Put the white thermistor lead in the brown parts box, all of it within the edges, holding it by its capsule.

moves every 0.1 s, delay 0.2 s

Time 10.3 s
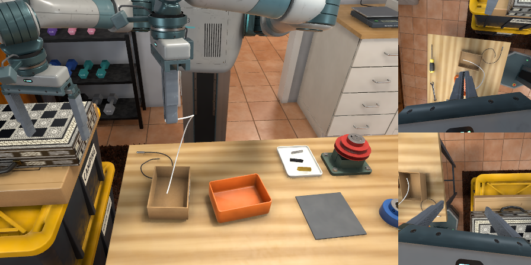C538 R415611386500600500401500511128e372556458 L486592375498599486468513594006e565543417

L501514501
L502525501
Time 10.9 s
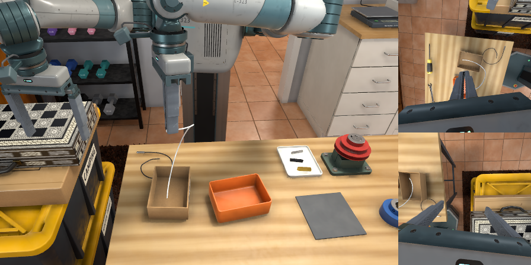C538 R416611385500600500401500511128e372556458 L486602375497599486468513594006e566549415

L493537490496506506500
L491536487495507506500
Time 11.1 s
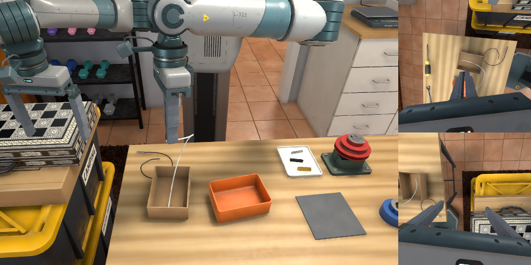C538 R416611386500600500401500511128e372556458 L485609374495599485470513594006e568552414

L491536486494508507500
L490536486494508507500
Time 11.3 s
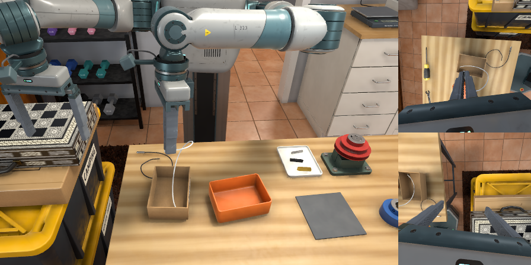C538 R416611386500600500401500511128e372556458 L483617371490598482474515595006e569557413

L490536487494509508500
L491536488494509508500e510529496
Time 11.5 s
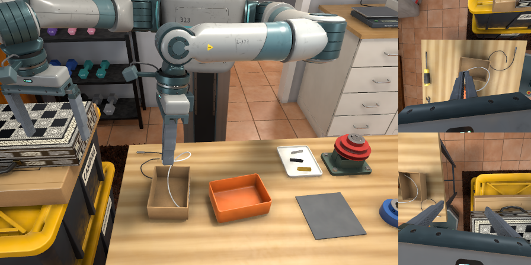C538 R416611385500600500401500511128e372556458 L482621369487597479477517596006e571562412

L492536489495508508500
L493536491495508508500
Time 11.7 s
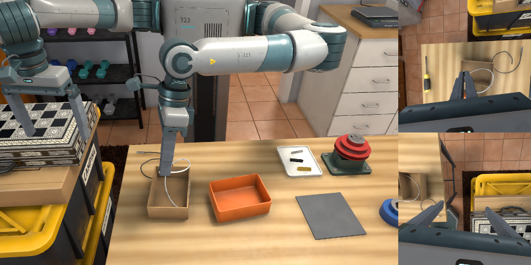C538 R415611386500600500401500511128e372556458 L479629366480595477482520596006e573567411

L495535494496507507500
L497534498496507506500
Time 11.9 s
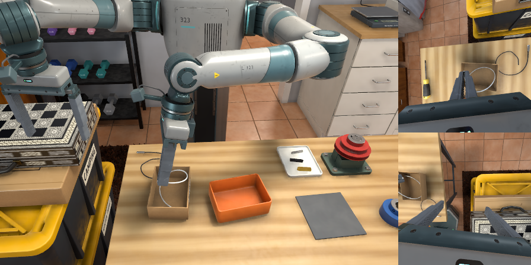C538 R416611386500600500401500511128e372556458 L478634365476594476485521597006e574571410

L499531501497506505500
L501529504498505504500
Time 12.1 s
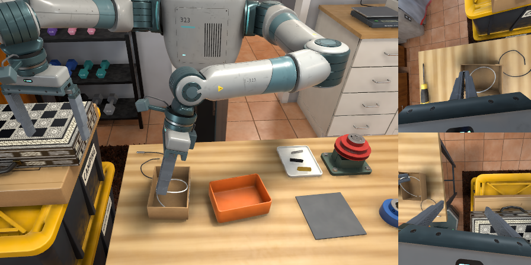C538 R416611385500600500401500511128e372556458 L477641364471592474489523597006e577576410

L502527506499504503500
L503524507499503502500
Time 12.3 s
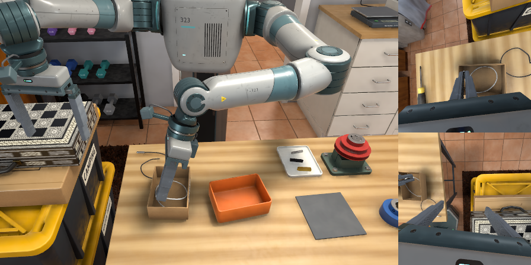C538 R416611386500600500401500511128e372556458 L477645364469591474490524597006e579581410

L502520506499503501500
L502513505
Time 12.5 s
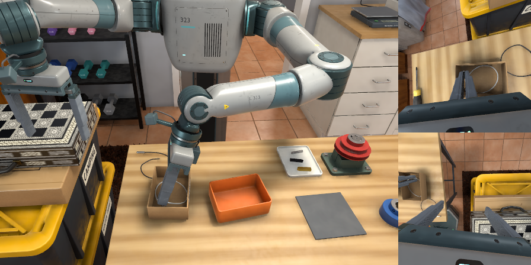C538 R416611386500600500401500511128e372556458 L478650365467591474492524597006e580584411

hold
hold
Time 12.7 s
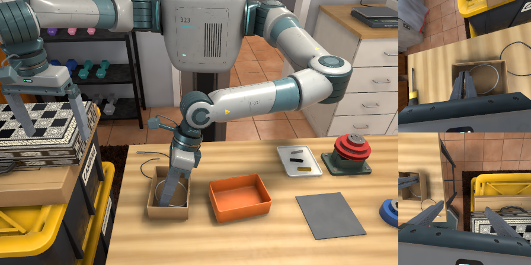C538 R416611386500600500401500511128e372556458 L478653366467591474494525597006e581586411

hold
hold
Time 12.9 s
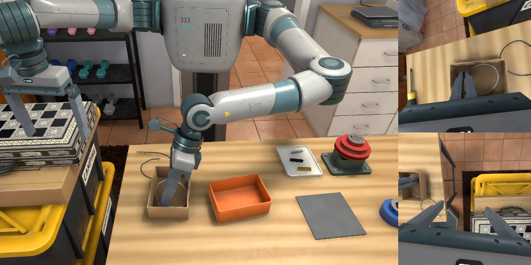C538 R416611386500600500401500511128e372556458 L478653366467591474494525597006e581586411

hold
L501499501500500500514
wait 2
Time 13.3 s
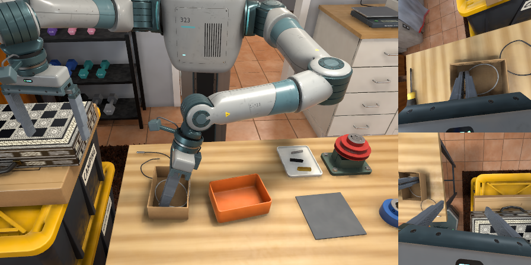C538 R416611386500600500401500511128e372556458 L478653366467591475494525597011e581586411

hold
hold
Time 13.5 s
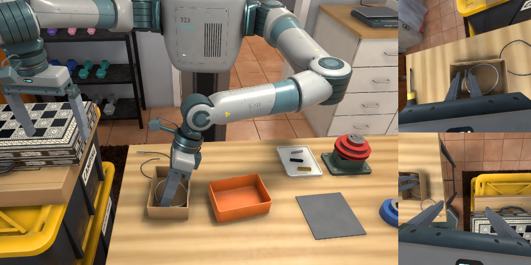C538 R416611386500600500401500511128e372556458 L478653366467591475494525597020e581586411

hold
L502497501e500498500
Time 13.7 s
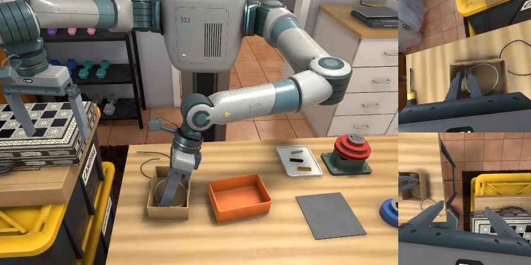C538 R416611386500600500401500511128e372556458 L478653366467591475494525597020e581586411

L504491503e502494500
L506483504e504488500
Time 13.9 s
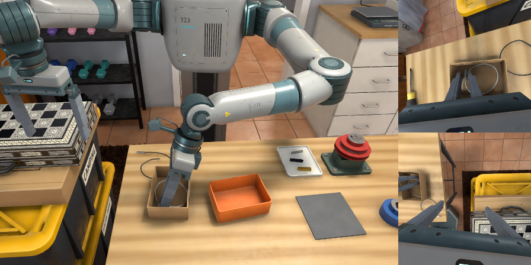C538 R416611386500600500401500511128e372556458 L478653366467591475494525597020e581586411

L509473507500499500500
L511465509501498499500
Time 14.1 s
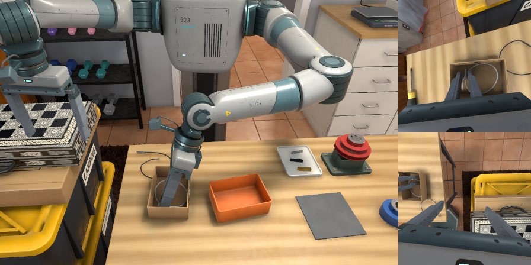C538 R415611385500600500401500511128e372556458 L479651366467591474494525597020e582584411

L512455509503495497500
L511450508505493494500
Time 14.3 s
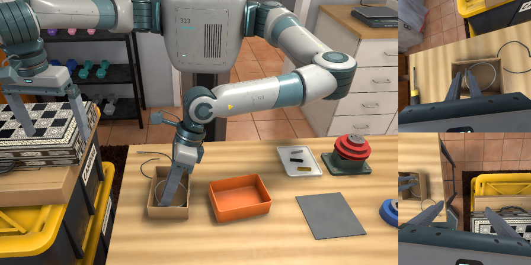C538 R416611385500600500401500511128e372557458 L481644368467591474492524597020e584581411

L510445506506490492500
L509444506506489491500
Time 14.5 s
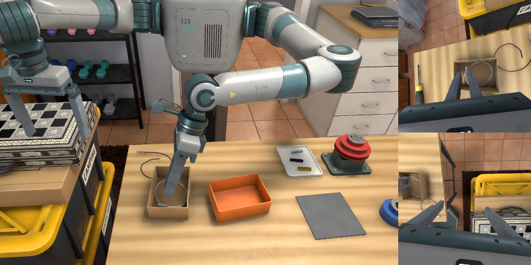C538 R416611386500600500401500511128e372557458 L483636369472593476489522597020e583575411

L508446506506489491500e476459502
L507453505506491492500e477464503
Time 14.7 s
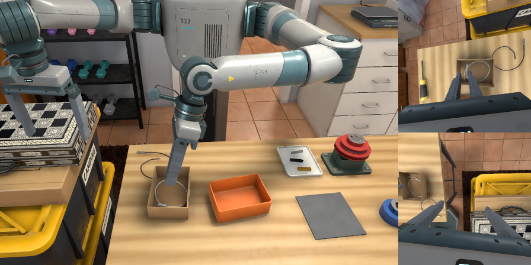C538 R416611386500600500401500511128e372557458 L483629370476594477485520597020e580569412

L506464504504493493500
L504476503503495495500
